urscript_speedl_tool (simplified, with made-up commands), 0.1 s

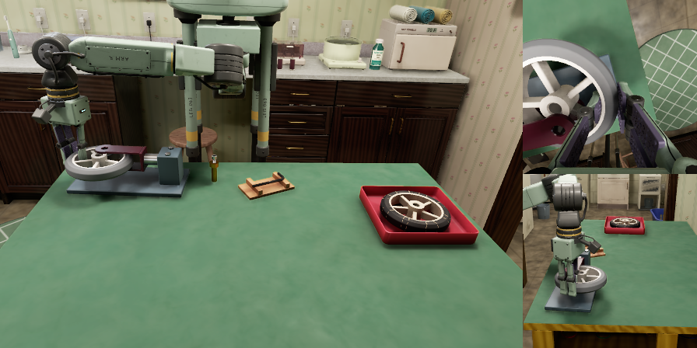R -426 412 807, 0 100 0, -96 0 28, 20. Base. Camera 486, 2 48 88, 100 -4 0

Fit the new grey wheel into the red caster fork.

speedl(in_tool([-0.026, -0.001, -0.001, 0.00, 0.00, 0.00]), a=5)
rq_move(254)
set_base([0.000, 0.000, 0.00])
